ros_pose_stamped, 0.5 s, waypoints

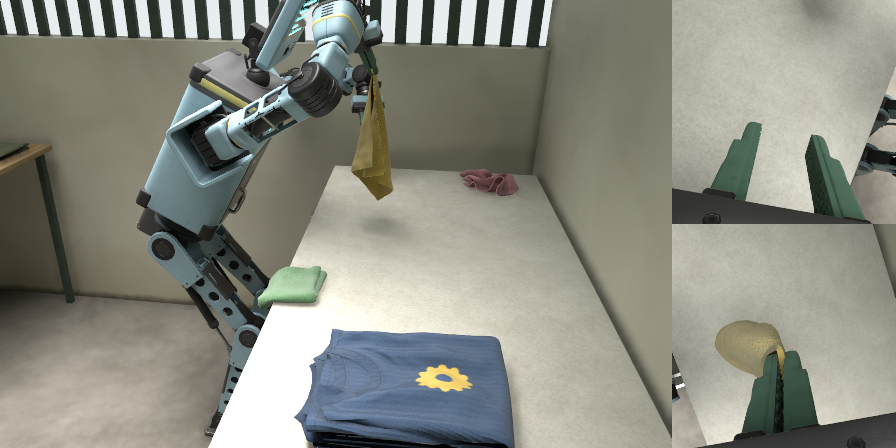R 455 -41 1274, 36 29 -89, 93 -13 34, 3. L 429 352 1004, 17 -62 -76, -95 -31 3, 36. Base. Camera 554 -1647 1540, -11 90 -41, 99 12 0
right_pose: {position: {x: 0.4548, y: -0.0410, z: 1.2739}, orientation: {x: 0.713, y: 0.661, z: 0.235, w: 0.017}}
right_gripper: {position: 0.0028}
left_pose: {position: {x: 0.4285, y: 0.3517, z: 1.0040}, orientation: {x: 0.762, y: -0.548, z: 0.269, w: 0.215}}
left_gripper: {position: 0.0363}
base: {forward: 0.0000, left: 0.0000, turn_left: 0.000}

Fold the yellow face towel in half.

right_pose: {position: {x: 0.4641, y: -0.0614, z: 1.2724}, orientation: {x: 0.771, y: 0.602, z: 0.181, w: 0.104}}
right_gripper: {position: 0.0003}
left_pose: {position: {x: 0.4286, y: 0.3517, z: 1.0034}, orientation: {x: 0.762, y: -0.548, z: 0.269, w: 0.215}}
base: {forward: -0.0001, left: -0.0003, turn_left: 0.000}
